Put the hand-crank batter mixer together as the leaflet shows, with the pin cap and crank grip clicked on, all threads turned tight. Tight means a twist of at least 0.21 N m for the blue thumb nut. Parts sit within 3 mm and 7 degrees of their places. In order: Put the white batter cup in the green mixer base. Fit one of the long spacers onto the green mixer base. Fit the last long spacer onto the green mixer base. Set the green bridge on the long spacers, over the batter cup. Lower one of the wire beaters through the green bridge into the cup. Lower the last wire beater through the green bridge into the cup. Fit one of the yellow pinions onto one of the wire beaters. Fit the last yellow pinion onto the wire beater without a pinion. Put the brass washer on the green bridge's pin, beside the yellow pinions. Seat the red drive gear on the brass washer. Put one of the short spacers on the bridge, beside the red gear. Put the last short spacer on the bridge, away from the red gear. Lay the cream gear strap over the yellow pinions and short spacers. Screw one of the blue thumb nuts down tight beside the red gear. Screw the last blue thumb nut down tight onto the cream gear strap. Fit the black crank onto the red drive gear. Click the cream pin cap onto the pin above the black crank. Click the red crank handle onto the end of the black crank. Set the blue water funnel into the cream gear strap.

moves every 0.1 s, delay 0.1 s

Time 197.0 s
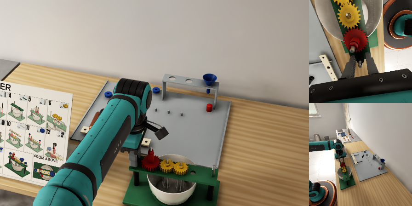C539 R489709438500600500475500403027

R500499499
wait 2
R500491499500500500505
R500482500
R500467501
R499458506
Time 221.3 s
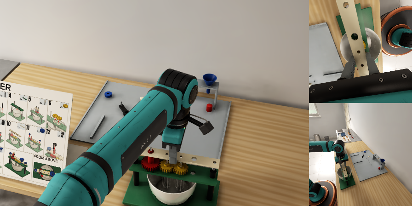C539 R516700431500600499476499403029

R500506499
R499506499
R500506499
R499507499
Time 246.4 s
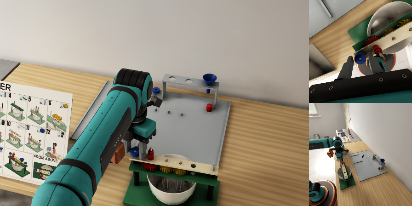C539 R489702438499600500585500447038

hold
hold
R500499499500523500486
R500499499500546500500
R500499499500565500500
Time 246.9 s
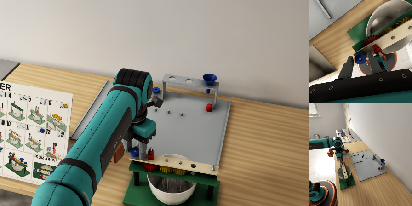C539 R489702438499600499579500439030

R500499499500571500500
R500499499500573500500
R500499499500574499500
R500499499500574499500
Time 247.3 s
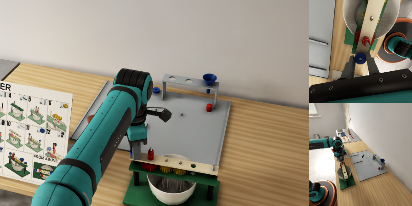C539 R489702438499600500502500400029

R500499499500573500500
R500499499500573500500
R500499499500573500500
R500499499500574500500
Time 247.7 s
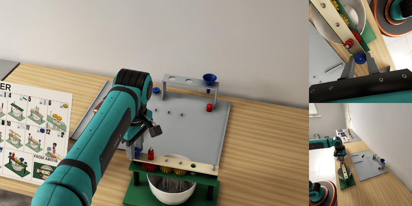C539 R489702438499600500428500430029

R500499499500574500500
R500499499500574500500
R500499498500573499500
R500499498500573499500
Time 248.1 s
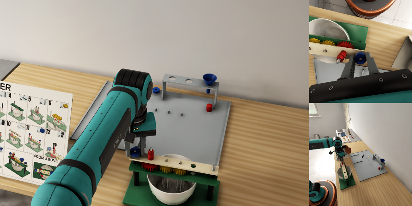C539 R489702438500600500400500506029

R500499498500573500500
R500499498500573500500
R500499498500573500500
R500499499499574500500
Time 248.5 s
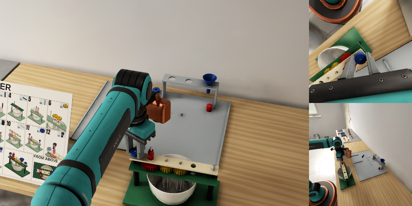C539 R489702438500600501428500570029

R500499499499574500500
R500499499499574500500
R500499498499573500500
R500499498499573500500
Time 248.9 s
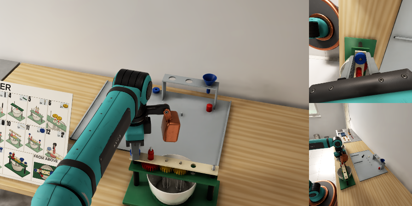C539 R489702438500600500503500600029

R500499498499573500500
R500499498499573500500
R500499498499573500500
R500499498499574500500
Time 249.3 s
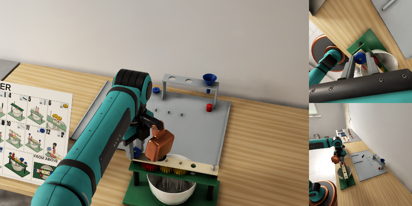C539 R489702438500600500581500558029

R500499498499570500500
R500499498499551500500
R500499499500524500510
R500499499500487500509
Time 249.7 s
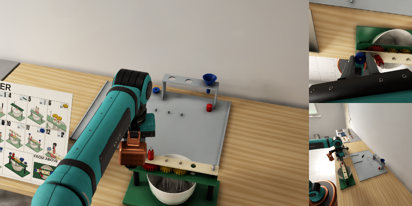C539 R489703438500600500600500499039

R500499499500457500500
R500500499500437500500
R500500499500429500500
R500499499500427500500
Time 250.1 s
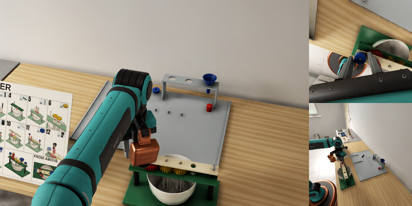C539 R489703438500600500590500543038

R500499499500427500500
R500499499500427500500
R499499499500427500500
R499499499500427500500
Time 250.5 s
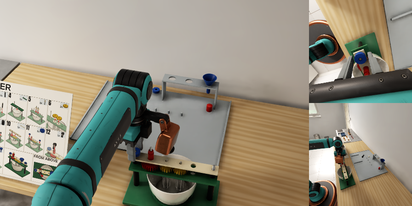C539 R489703438500600499520501598038

R499499499501427500500
R500499499501427500500
R500499499501427500500
R500499499500426500500
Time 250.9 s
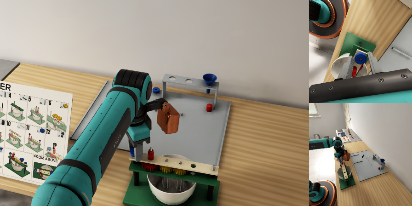C539 R489703438500600500442500582038

R500499499500426500500
R500499499500426500500
R500499499501427500500
R499499499501427500500
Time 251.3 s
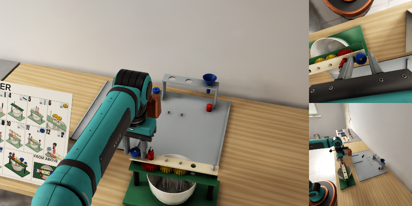C539 R489703438500600500401500512038

R499499499500427500500
R499499499500427500500
R500499499500427500500
R500499499500427501500
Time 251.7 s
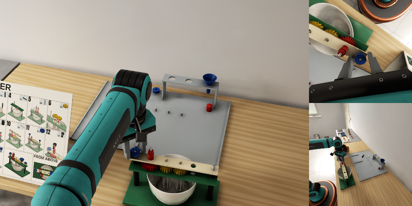C539 R489703438500600500417500444038

R500499499500427500500
R500499499500426500500
R500499499500426500500
R500499499500426500500
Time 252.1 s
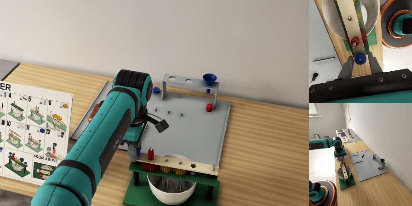C539 R489703438500600501495501400038

R500499499499427500500
R500499499500427500500
R500499499500431500500
R499499499500450500500
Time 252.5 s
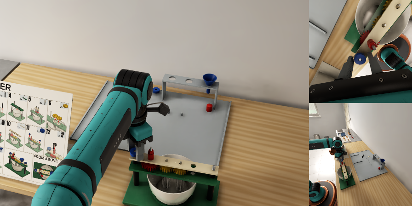C539 R489703438499600500562500421038

R499499499500472500500
hold
hold
R500499499
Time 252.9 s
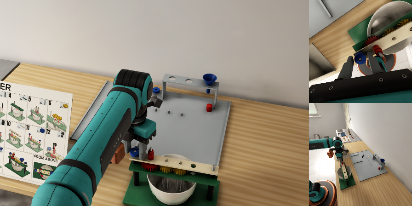C539 R489703438499600500585501447038

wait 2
R500499499500523500487
R500499499500545500500
R500499499500565500500
R500499499500571500500
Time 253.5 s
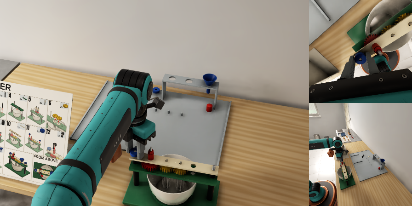C539 R489703438499600500567501426029

R500499499500574500500
R501499499500574500500
R501499499500574500500
R501499499500574500500
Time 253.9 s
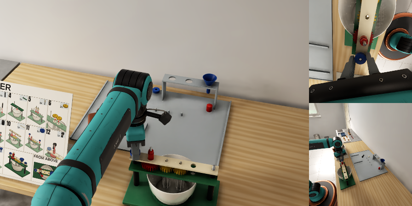C539 R489703438499600500492500400029

R501499499500574500500
R501499498500574500500
R501499498500573500500
R501499498500573500500
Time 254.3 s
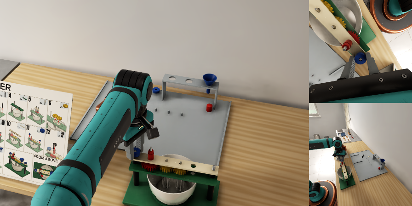C539 R489703438499600501428500430029

R501499498499574500500
R500499498499574500500
R500499498499574500500
R500499498500574499500
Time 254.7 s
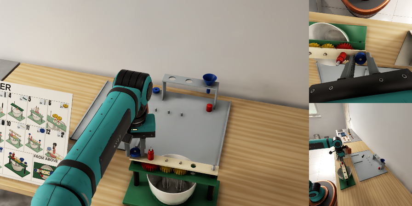C539 R489703438500600500401500515029

R500499498500574499500
R500499498500574500500
R500499498499573500500
R500499498499573500500
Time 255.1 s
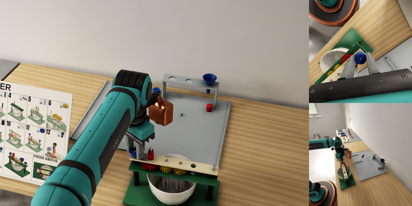C539 R489703438500600501444500583029

R500499498499573500500
R500499498499574500500
R500499498499574500500
R500499498499574500500
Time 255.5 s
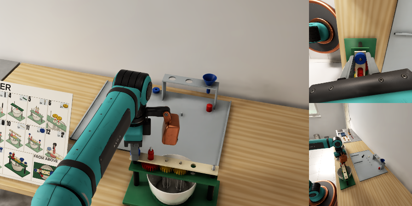C539 R489703438500600500512500599029

R500499499499573500500
R500499499499573500500
R500499499500573500500
R500499499500570500500
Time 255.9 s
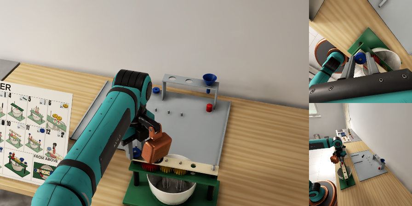C539 R489703438500600500587500550029

R500499499500551500500
R500499499500525500510
R500499499500488500509
R500499499500457500500
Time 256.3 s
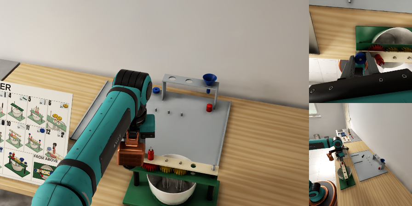C539 R489703438500600499600500499029

R500499499500437500500
R500499499500429500500
R500499499500427500500
R500499499500427500500
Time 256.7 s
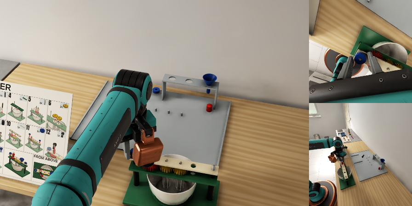C539 R489703438500600499580500560038

R500499499500426500500
R499499499500427500500
R499499499501427500500
R499499499501427500500
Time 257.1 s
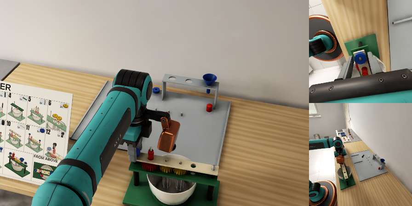C539 R489703438500600499520501598038

R500499499501426500500
R500499499500426500500
R500499499500427500500
R500499499500427500500
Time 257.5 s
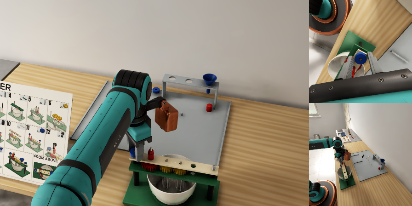C539 R489703438500600500442500581038

R500499499500427500500
R500499499501427500500
R499499499500427500500
R499499499500427500500
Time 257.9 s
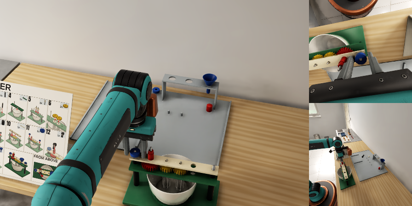C539 R489703438500600500401500513038

R499499499500426500500
R500499499500426501500
R500499499500426501500
R500499499500427501500
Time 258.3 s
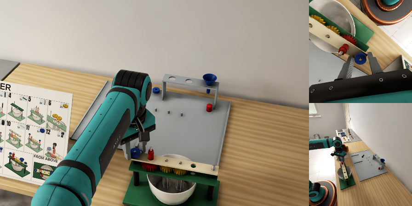C539 R489703438500600500423500436038

R500499499500427500500
R500499499500427500500
R500499499500427500500
R500499499500427500500
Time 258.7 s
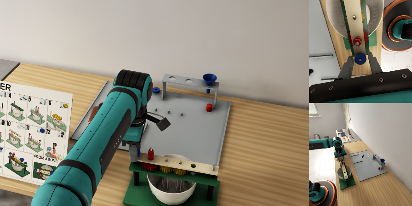C539 R489703438500600500505500400038

R500499499500427500500
R500499499500430500500
R500499499500449500500
hold
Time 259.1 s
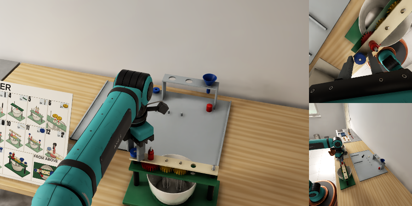C539 R489703438499600500569500428038

hold
R499499499
hold
R499499499500500500462
